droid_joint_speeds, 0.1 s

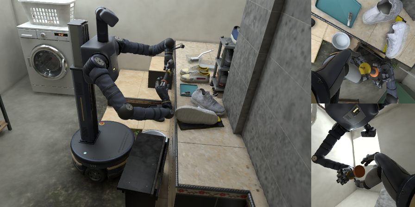R joints 53 35 -78 75 18 91 1, 473 -44 871, 17 91 37, -75 -13 64, 59, tips 15 10 124, 24 84 126, 6 84 125, -10 41 66, -21 39 60. L joints 67 40 -49 109 92 -89 133, 489 51 905, -16 -91 -38, -34 -31 89, 34, tips 16 -20 125, 24 -69 125, 7 -68 125, -10 -43 56, -22 -42 51. Torso joints 508. Base. Camera 566 -1436 1564, -8 85 -53, 99 14 6

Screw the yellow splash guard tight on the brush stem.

[-0.03, -0.06, -0.01, -0.09, -0.03, 0.04, -0.02, 0.41, 0.001, 0.018, 0.000, 0.000, -0.021, 0.000, 0.000, -0.025, 0.001, 0.000, 0.000, 0.000, 0.000, 0.000, 0.000, 0.00, 0.00, 0.00, 0.00, 0.00, 0.00, -0.01, 0.81, 0.000, 0.000, 0.000, 0.000, 0.000, 0.000, 0.000, 0.000, 0.000, 0.000, 0.000, 0.000, 0.000, 0.000, 0.000, 0.000, 0.000, 0.000, 0.00]
